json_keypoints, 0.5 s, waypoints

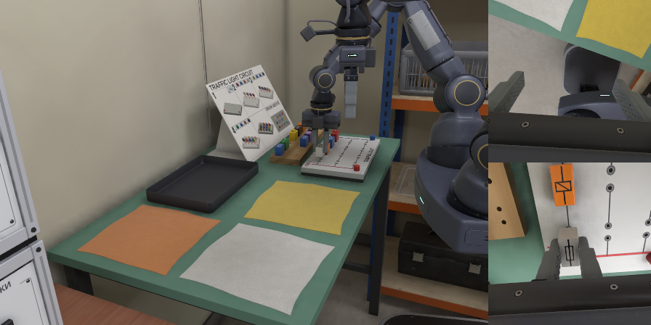R 443 -219 71, 0 0 -100, -98 21 0, 21. L 369 211 323, 0 0 -100, 0 -100 0, 110. Base. Camera 390 1112 550, 21 -91 -37, -98 -20 -4
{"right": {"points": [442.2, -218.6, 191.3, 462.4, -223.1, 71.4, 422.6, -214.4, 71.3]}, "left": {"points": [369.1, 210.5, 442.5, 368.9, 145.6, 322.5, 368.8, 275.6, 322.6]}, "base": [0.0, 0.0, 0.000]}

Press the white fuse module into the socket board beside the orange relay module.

{"right": {"points": [442.7, -217.6, 180.6, 452.8, -219.9, 60.7, 433.3, -215.6, 60.6]}, "left": {"points": [369.0, 210.3, 442.5, 368.9, 145.5, 322.4, 368.9, 275.5, 322.6]}}
